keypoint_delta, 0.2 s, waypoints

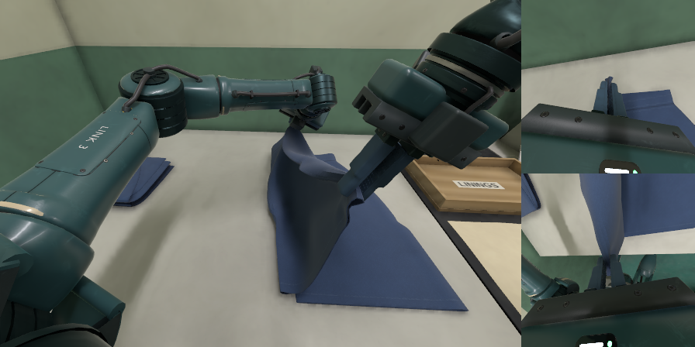R 111 167 195, -41 91 2, 91 41 -7, 10. L 99 267 610, -9 61 78, 90 39 -20, 5. Base. Head 26 37. Camera 1206, 0 60 80, 100 0 0

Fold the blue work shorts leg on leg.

R502501499504501501496498501 L501500500496499501504502499 B500500500 E500500
